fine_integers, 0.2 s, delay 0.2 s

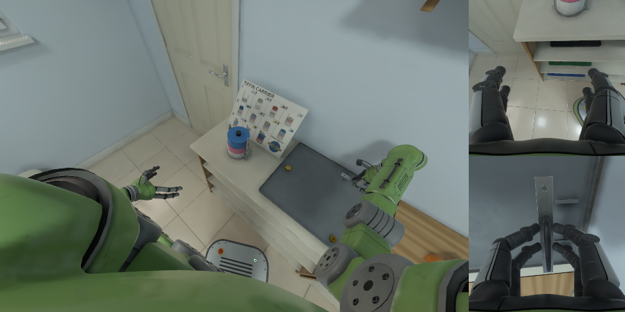R 533 -510 74, 7 -4 -100, 86 -51 9, 16, tips 19 -17 146, 18 15 146, -18 16 146, -18 -16 146. L 329 372 135, 69 -24 -68, -44 -89 -13, 126, tips 18 74 147, 18 -74 147, -18 -74 147, -18 74 147. Base. Camera 102 11 772, 55 12 -83, 21 -98 0
53291,-50998,7442,26618,15215,655,1621,1851,-1692,14615,1842,1529,14583,-1842,1583,14571,-1842,-1639,14570,32896,37220,13466,27315,-7197,12211,12610,1842,7400,14657,1842,-7409,14653,-1842,-7408,14653,-1842,7407,14654,0,0,0

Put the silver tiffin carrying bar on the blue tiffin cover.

53307,-50848,7526,26610,15213,636,152,1851,-93,13923,1842,-771,13576,-1842,-639,13511,-1842,476,13569,32922,37379,13391,27316,-7198,12208,12610,1842,7402,14656,1842,-7410,14652,-1842,-7410,14652,-1842,7410,14652,1313,5829,-906
